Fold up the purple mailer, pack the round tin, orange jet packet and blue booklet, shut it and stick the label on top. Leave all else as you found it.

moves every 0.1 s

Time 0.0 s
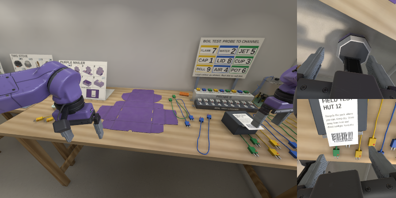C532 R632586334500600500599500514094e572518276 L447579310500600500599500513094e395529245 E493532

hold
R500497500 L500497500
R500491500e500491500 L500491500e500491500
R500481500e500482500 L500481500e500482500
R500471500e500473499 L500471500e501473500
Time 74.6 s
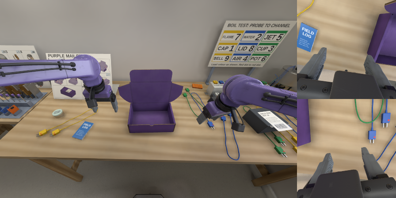C543 R572600321496598521596498529064e630545247 L453593331500600505600500501085e406518261 E500543

R567499464493486496503e529599470
R567499465493487496500e517591472
R567499465493487496504e507575470
R567499465492487496500e501557470
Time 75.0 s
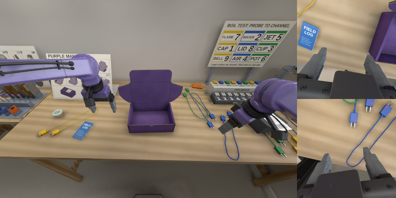C543 R591600310495599514590498543071e637575237 L452594330500600503600500501085e406519261 E500543

R569498464493487496504e498537465
R569497464493487496500e497523464
R569497464493487496504e497510461
R569497463492486496500e496500464
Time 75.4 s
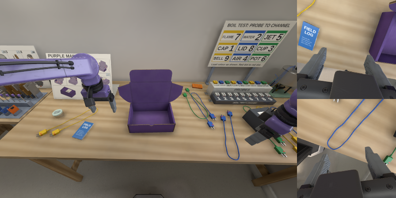C543 R612599300497600507584499555079e637585227 L452593330500600503600500501085e406518261 E500543

R565497465493487496500e496493465
R548497474494490496500
R529498484
R512499493
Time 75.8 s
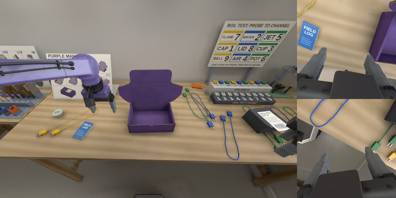C543 R628598291499600501577500564079e636583218 L452594330500600503600500501085e406519261 E500543

hold
hold
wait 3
R500500499
R500499498 L499499499
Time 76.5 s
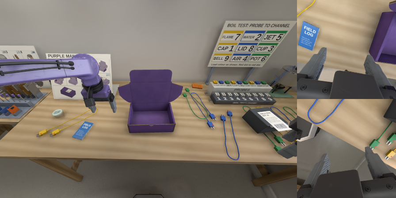C543 R629598291501600500576500565079e636583217 L452594330500600503600500501085e406518261 E500543

hold
hold
hold
hold
B500500501
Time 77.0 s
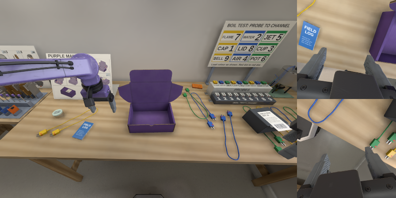C543 R629598290501600500576500565079e636583217 L452593330500600503600500501085e406518261 E500543

B502500508
B507500521
L499500500 B512500538
R498500503 L498501501 B516501552
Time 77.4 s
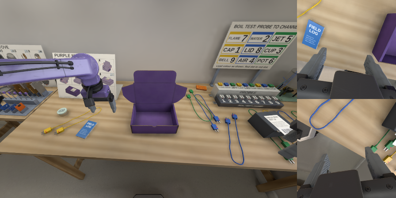C543 R629598290500600500576500565079e635583217 L452593330500600503600500501085e405518262 E500543

B519501564
B522501572
L498500499 B524502577
R499500501 B525502580
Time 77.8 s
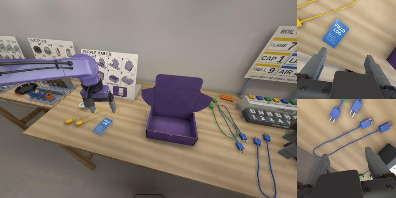C543 R629598290500600500576500565079e636583217 L451593330500600503600500501085e405518261 E500543

B524502578
B522502570
B519501562
B516501549
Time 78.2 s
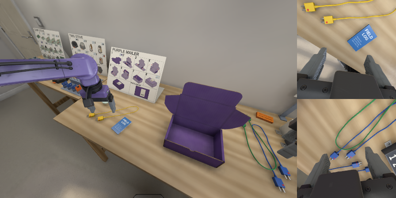C543 R629598291501600500576500565079e636582217 L451593329500600503600500501085e406518260 E500543

R501500498 L501499499 B511501536
R501500498 L502499500 B506500521
R501500497
R502499496 L502499499
